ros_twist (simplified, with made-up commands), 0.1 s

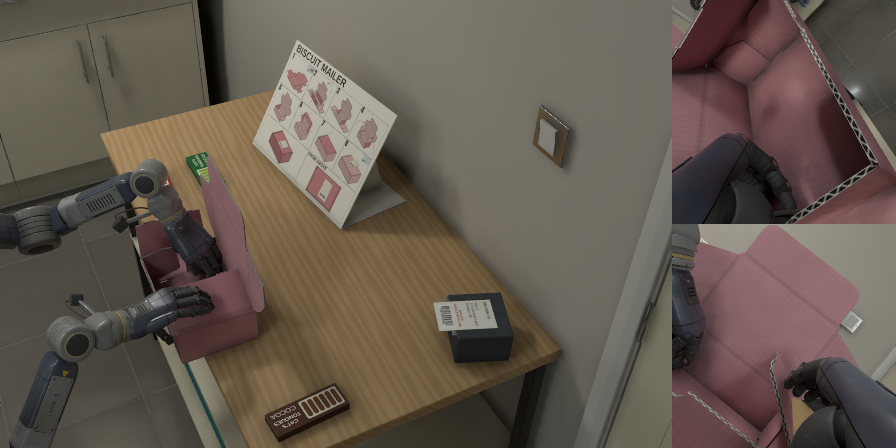R 517 -89 916, 61 9 -79, 78 11 61, 92, tips 15 -8 124, 21 100 125, 4 99 125, -13 100 121, -28 98 105. L 599 116 835, 19 18 -97, -23 96 13, 13, tips 14 -27 126, 20 -39 112, 4 -70 123, -12 -73 122, -28 -74 109. Base. Camera 299 -1198 2092, 33 68 -65, 90 -44 0

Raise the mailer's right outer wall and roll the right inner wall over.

right_twist: {linear: {x: 0.032, y: 0.047, z: -0.039}, angular: {x: -0.03, y: 0.63, z: -0.10}}
right_gripper: {position: 0.090}
right_thumb: {thumb_x: 0.000, thumb_y: 0.000, thumb_z: 0.000}
right_index: {index_x: 0.000, index_y: 0.000, index_z: 0.000}
right_middle: {middle_x: 0.000, middle_y: 0.000, middle_z: 0.000}
right_ring: {ring_x: 0.000, ring_y: 0.000, ring_z: 0.000}
right_little: {little_x: 0.000, little_y: 0.000, little_z: 0.000}
left_twist: {linear: {x: 0.000, y: 0.000, z: 0.000}, angular: {x: 0.00, y: 0.00, z: 0.00}}
left_gripper: {position: 0.000}
left_thumb: {thumb_x: 0.000, thumb_y: 0.000, thumb_z: 0.000}
left_index: {index_x: 0.000, index_y: 0.000, index_z: 0.000}
left_middle: {middle_x: 0.000, middle_y: 0.000, middle_z: 0.000}
left_ring: {ring_x: 0.000, ring_y: 0.000, ring_z: 0.000}
left_little: {little_x: 0.000, little_y: 0.000, little_z: 0.000}
cmd_vel: {linear: {x: 0.000, y: 0.000}, angular: {z: 0.00}}
